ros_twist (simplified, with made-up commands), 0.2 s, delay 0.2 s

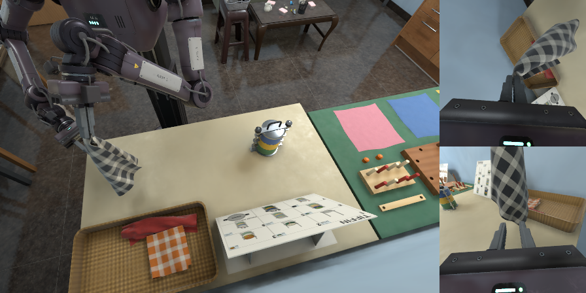R 420 -88 178, 48 84 -24, 87 -49 0, 24. L 497 61 423, 66 1 -75, -70 37 -61, 2. Base. Camera 746 410 844, -50 -5 -86, -11 99 1

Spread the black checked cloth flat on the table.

right_twist: {linear: {x: 0.000, y: 0.000, z: 0.000}, angular: {x: 0.00, y: 0.00, z: 0.00}}
right_gripper: {position: 0.024}
left_twist: {linear: {x: 0.000, y: 0.000, z: 0.000}, angular: {x: 0.00, y: 0.00, z: 0.00}}
left_gripper: {position: 0.000}
cmd_vel: {linear: {x: 0.000, y: 0.000}, angular: {z: 0.00}}
